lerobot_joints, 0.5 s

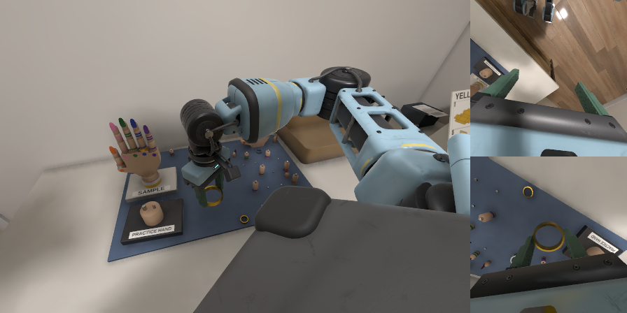R joints 125 63 -97 125 -89 87 -122, 418 -281 98, -1 -1 -100, -6 100 -1, 56. L joints 142 40 -62 119 130 -115 93, 322 173 367, 0 0 -100, 0 100 0, 110. Torso joints 378. Base. Head -52 40. Camera 177 -67 489, 47 -61 -64, -79 -61 0
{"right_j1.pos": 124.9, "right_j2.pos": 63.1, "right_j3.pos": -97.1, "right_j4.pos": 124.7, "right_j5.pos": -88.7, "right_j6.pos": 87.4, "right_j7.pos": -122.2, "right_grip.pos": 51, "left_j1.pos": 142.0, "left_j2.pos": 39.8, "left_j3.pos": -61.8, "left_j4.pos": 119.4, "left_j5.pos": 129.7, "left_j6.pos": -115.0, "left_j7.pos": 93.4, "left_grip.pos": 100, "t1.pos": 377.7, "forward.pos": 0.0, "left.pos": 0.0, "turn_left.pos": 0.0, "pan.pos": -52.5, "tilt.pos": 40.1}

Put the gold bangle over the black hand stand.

{"right_j1.pos": 125.5, "right_j2.pos": 42.7, "right_j3.pos": -95.4, "right_j4.pos": 106.1, "right_j5.pos": -85.8, "right_j6.pos": 87.8, "right_j7.pos": -120.6, "right_grip.pos": 42, "left_j1.pos": 142.3, "left_j2.pos": 39.7, "left_j3.pos": -61.6, "left_j4.pos": 119.2, "left_j5.pos": 130.0, "left_j6.pos": -115.2, "left_j7.pos": 93.5, "left_grip.pos": 100, "t1.pos": 375.4, "forward.pos": 0.0, "left.pos": 0.0, "turn_left.pos": 0.0, "pan.pos": -52.5, "tilt.pos": 40.1}
